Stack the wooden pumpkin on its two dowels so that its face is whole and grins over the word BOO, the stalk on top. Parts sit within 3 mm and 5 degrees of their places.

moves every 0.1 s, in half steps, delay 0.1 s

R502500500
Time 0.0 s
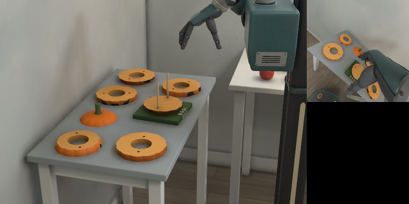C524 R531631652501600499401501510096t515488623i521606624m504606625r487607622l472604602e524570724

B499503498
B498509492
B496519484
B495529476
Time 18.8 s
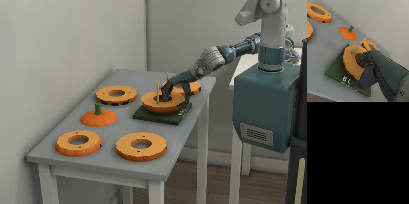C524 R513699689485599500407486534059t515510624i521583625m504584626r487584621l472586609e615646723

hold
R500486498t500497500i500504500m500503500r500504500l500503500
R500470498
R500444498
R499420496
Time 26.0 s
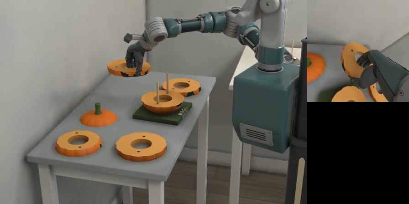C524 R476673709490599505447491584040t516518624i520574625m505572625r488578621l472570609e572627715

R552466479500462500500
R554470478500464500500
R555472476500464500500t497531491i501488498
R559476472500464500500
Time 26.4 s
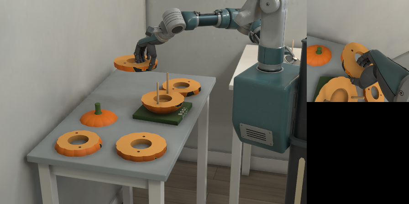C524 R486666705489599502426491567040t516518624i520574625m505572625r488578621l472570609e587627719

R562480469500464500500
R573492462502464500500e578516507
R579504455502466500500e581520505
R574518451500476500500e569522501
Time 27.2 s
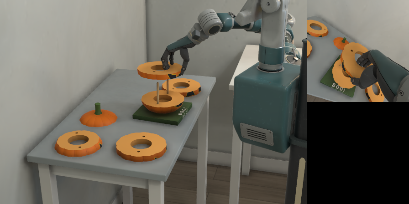C524 R512668690489599498407491535040t515518624i521574625m505572625r488579621l472570609e613634721

hold
hold
R500498498
hold
R502498500502498500500
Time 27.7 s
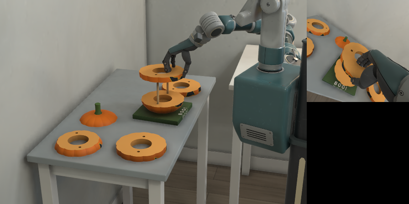C524 R513669689490599498407491535040t515518624i521574625m505572625r488579621l472570609e614635721

R505496503506494499500
R507498505508494501500
R507500505508494501500
R504502501
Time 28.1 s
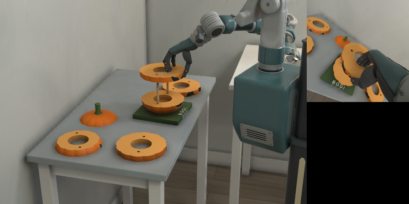C524 R514669691490599501406490531040t515518624i521574625m505572625r488579621l472570609e615635721

hold
hold
hold
R503504495
R503510495502498500500
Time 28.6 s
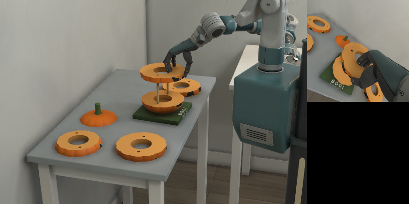C524 R515670691490599502405490530040t515518624i521574625m505572625r488579621l472570609e615635721

R502516498
R500518498
R500524498
R501532496
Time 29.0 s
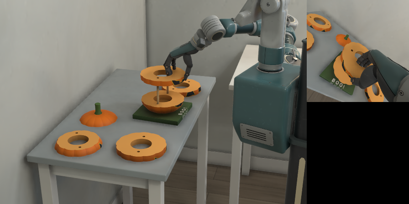C524 R515673691490599503405490529040t515518624i521574625m505572625r488579621l472570609e616637721

R502546498
R500558498
R500564498
R499560496500500502500e504520501
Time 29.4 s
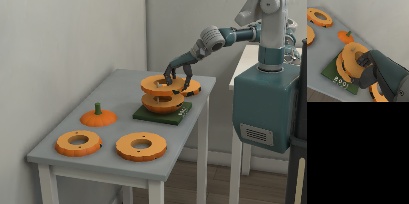C524 R515684691491600503405490529040t515518624i521574625m505572625r488579621l472570609e616640722

R499546496e506512501
R500530498
R502514498
hold
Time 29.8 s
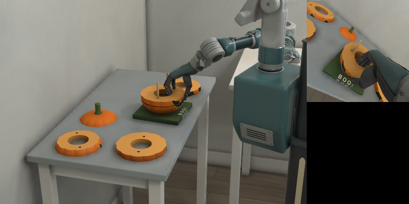C524 R515693691490599503405490529040t515518624i521574625m505572625r488579621l472570609e616643722

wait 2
R500498498500500500500t499516497i501494499m499494498r500497500
Rt501500500i500499500m500499500r500499500
Rt500499500i500501500m500501500r500501500l500501500
Rt500499500i500502500m501502500r500502500l500502500
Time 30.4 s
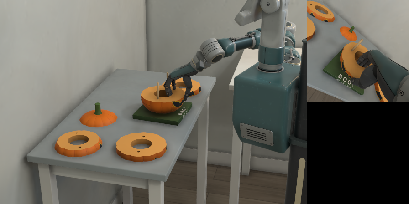C524 R515693691490599502405490529041t515517624i521574625m504572626r488580622l472570609e616644722

Rt499499500i500502500m500502500r500503500l500503500
Rt500498500i500503500m500503500r500503500l500504500
Rt500495500i500506500m500507500r500506500l500511500
Rt500497500r500503500
Rt500499500i500502500r499500500
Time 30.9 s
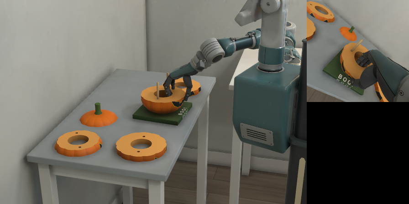C524 R515693691490599502405490529050t515513624i520579625m505577626r488584622l472577610e616644722

Rr499497500
Rt500501500r500496500
hold
hold
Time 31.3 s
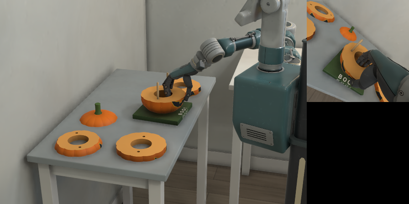C524 R515693691490599502405490529054t515512624i520581625m505581626r487583622l472583609e616644722

R499490496t500494500i501505500m499505499r500505500l500506500
R501474496i501506500
R502450498m500505500
R501430496i500502500m500502500
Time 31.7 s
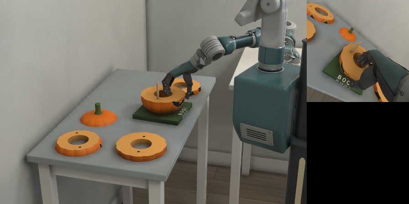C524 R515690691490599502405490529063t515508624i521586625m504586625r488586622l472589609e616643722

R496414482
R491414463
R483434434e447450497
R478458410500498498500
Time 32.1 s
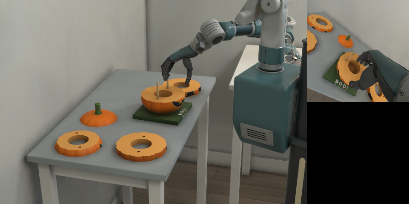C524 R514673686490599502405489529065t515507624i521587625m504587625r488587622l472589609e613637722

R474482397500494498500
R471496393498494498500
R471508395498492498500e404466481
R471518395498492498500e402470475
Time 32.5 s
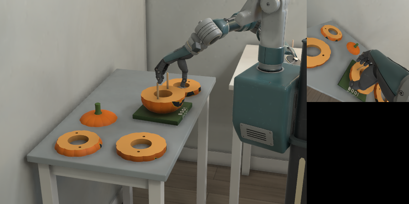C524 R508669665491600501404491526065t515507624i521587625m504587625r488587622l472589609e595627720

R474528399496490499500e403484471
R474536401496490499500e401496467
R473544405496492501500e402502461
R473552407498492500500
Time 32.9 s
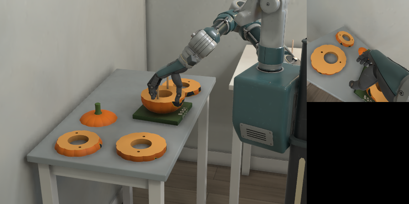C524 R502676644492600498402493520065t515507624i521587625m504587625r488587622l472589609e574622714

R476558411498494500500
R478562416498494498500
R482562428
R484558444
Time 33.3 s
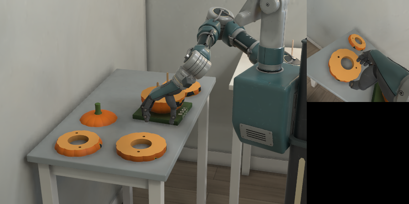C524 R496688626493600496401494515065t515507624i521587625m504587625r488587622l472589609e553626703

R491546463
R495530480
R499514492
hold
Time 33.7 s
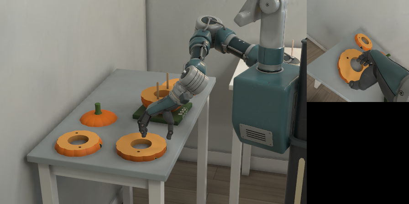C524 R495697620493600496401494515065t515507624i521587625m504587625r488587622l472589609e543632697

hold
hold
R502510500e500502502
R504522501498500502500e503510508
R504538501
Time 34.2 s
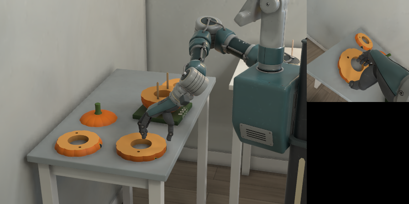C524 R495698620493600496401493515065t515507624i521587625m504587625r488587622l472589609e542632697

R502548502t500503500i500497500m500497500r500497500l500499500
R502544498500498500500t500506500i500495500m500495500r500495500l500497500
R500532498i500495500m500495500r500495500l500497500
R500516498t500505500i500495500m500495500r500495500l500496500
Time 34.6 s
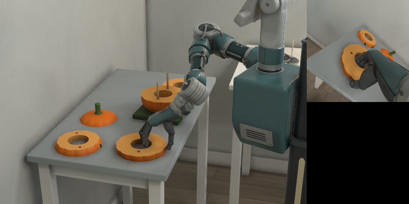C524 R495707620492600495401493514058t515510624i521583625m504583625r488583622l473586609e542638698

Rt500504500i500498500m500499500r500497500l500496500
Rt500513499i500493500m500497500
Rt500503500i500496500m500496500r500497500l500498500
Rt500497500i499500500m500495500r500495500l500496500
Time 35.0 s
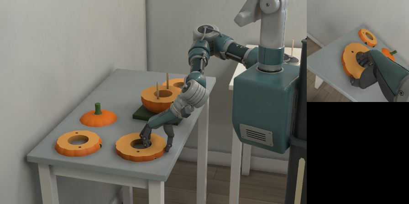C524 R495708620492600495401493514048t515517624i521579625m504580625r488580622l473582609e541640698

Rm500495500r500499500
Rm500495500r500501500l500496500
Ri501500500m500495500l500496500
Ri501500500m500495500
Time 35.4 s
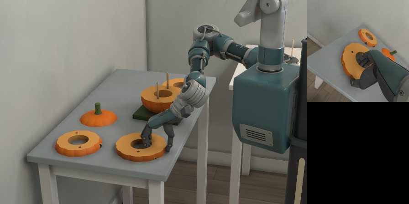C524 R495708620492600495401493514048t515513624i520579625m504573625r488579622l473577609e541640698

Rt500507500i500497500m500499500r500499500l500496500
Rt501520497i500490499m500497499r500497499
Rt502531493i500485497m500494497r500496499
Rt502530492i500484497m500491497r500496499
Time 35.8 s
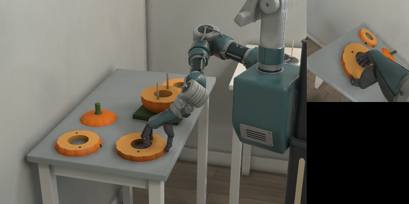C524 R495708620492600495401493514044t515516624i521577625m504573625r488578621l473573609e541640698

Rt502531492i500482497m500488497l500498500
Rr500496500l500497500
hold
Rt501528493i500484497m501489497
Rt500522495i500487497m501491497
R502498498
R502488500t500523495i500488498l499500500
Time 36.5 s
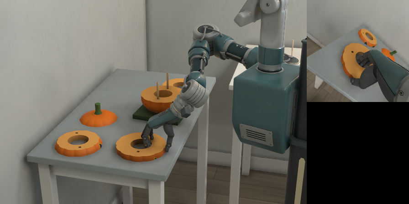C524 R495708620492600495401493514043t516516624i521576625m504571625r488576622l473571609e541640698

R502474502
R504448512t500525495i500488498e524460515
R509426523e539446523
R513410539500502502500t501528493i500486497m500491497l500499500e559440532
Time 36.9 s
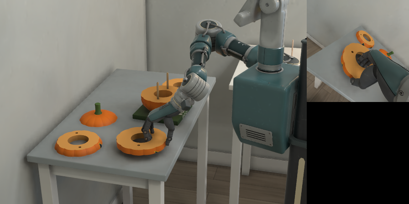C524 R496701623492600495401493514043t516516624i521576625m505571625r488576622l472571609e544636699

R517408550500506500500t501531492i500484497m500490497r500496499
R518408560500508500500t501532492i500483497
R519412566502510500500m500489497
R520418574502510500500
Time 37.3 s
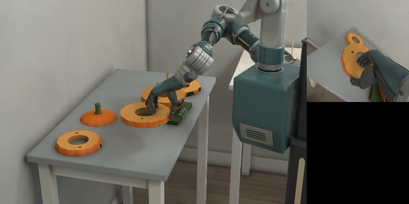C524 R499682634492600495402493519042t516516624i521576625m504571625r488576621l472570609e558625707

R521424578500512500500e596478535
R524434586500512502500e602488534
R525444591502512502500e601502532
R526458597502510500500e599516529
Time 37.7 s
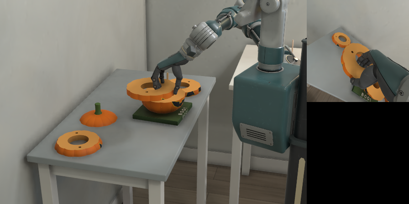C524 R504667652491600496404493527042t515516624i521576625m504571626r488576621l472570609e578620714

R526472599500510500500e598528525
R528488603500510500500e598538523
R528502603e593546517
R525518591502504500500e583548513
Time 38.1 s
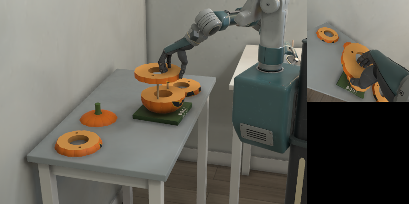C524 R510663674491600496406493534042t515516624i521576625m504571626r488576621l472570609e598625720

R521528576e568544507
R513528551
R508522527
R503510508
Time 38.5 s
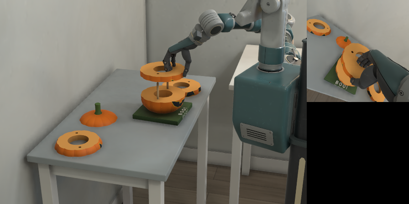C524 R514668689492600497406493535042t515516624i521576625m504571626r488576621l472570609e612633721

hold
hold
hold
R500504498500502502500
R499510496
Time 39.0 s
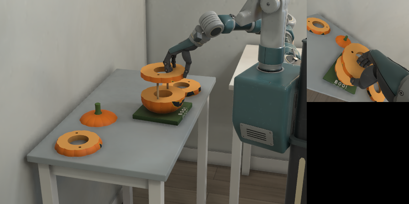C524 R514669689492600497407493535042t515516624i521576625m504571626r488576621l472570609e613635721

R499514496
R500514498502500502500
R500516498
R500522498
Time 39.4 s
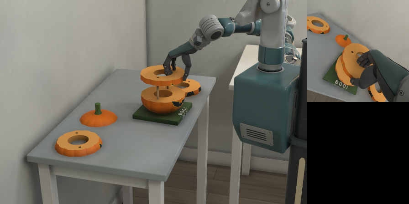C524 R514672689491600498407492535042t515516624i521576625m504571626r488576621l472570609e613636721

R502534498
R500544498
R499550496
R499550496
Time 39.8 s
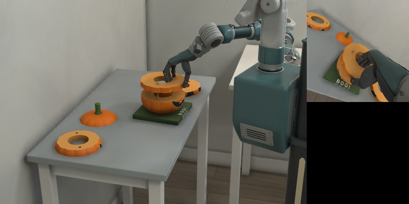C524 R514680689491600498407492535042t515516624i521576626m504571626r488576621l472570609e614639722

R500540498
R500526498e504504499
R502512498
hold
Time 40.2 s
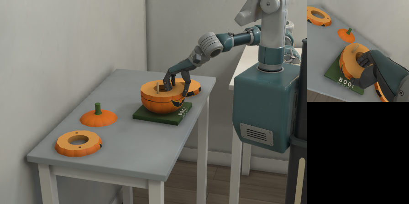C524 R514688689491600498407492535042t515516624i521576626m504571626r488576621l472570609e614642722

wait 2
R500498498t500517497i500492499m500494498r500498500
Rt500501500i500500501m500499500r500500501
Rt500499500i500501500m500501500r500501500l500501500
Rt500499500i500501500m500502500r500502500l500502500
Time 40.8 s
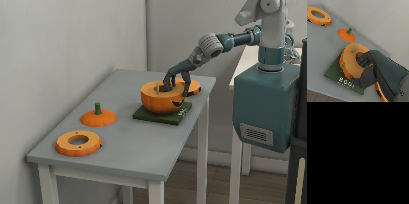C524 R514688689491600498407492535045t515515625i521577626m504572626r488577622l472570609e614641722

Rt500499500i500502500m500502500r500502499l500503500
Rt500498500i500503500m500503500r500503500l500504500
Rt500496500i500505500m500508500r500505500l500510500
Rt500498499i500503499r500503500l500510500
Rt499500500i500500499r500501500
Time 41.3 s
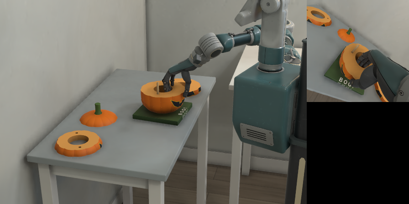C524 R514688689490600498407492535054t516511625i521582626m504579626r488582622l472579610e614641722

Rr500499500
Rt500502500i500499500m500500499
hold
Rt500501500
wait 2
R499488496t500494500i500506500m500506500r500506500l500506500
R501472496
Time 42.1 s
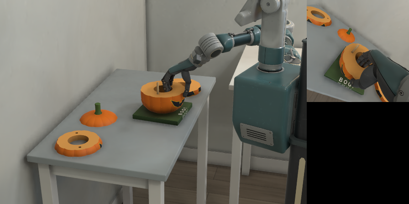C524 R514688689491600498407492535054t515513624i521581625m504581625r488582622l472584610e614641722

R502446498
R504426501
R522422525500502500500
R542434553500504500500
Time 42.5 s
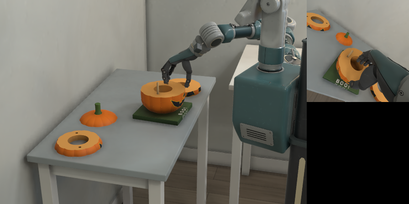C524 R514676690490600498407492535065t515507624i521587625m504587625r488587622l472589609e614638722

R553460579500510498500
R551486592500516498500
R540508597500522498500
R530526599502526498500
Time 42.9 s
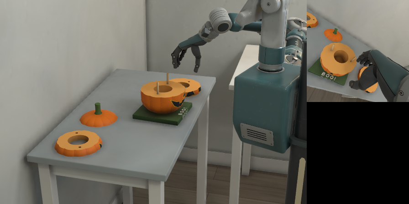C524 R525670708491600498410493544065t515507624i521587625m504587625r488587622l472589609e628641719

R519542596502526498500
R513554593502526498500
R504564588502524498500e510508497
R499570581502520498500
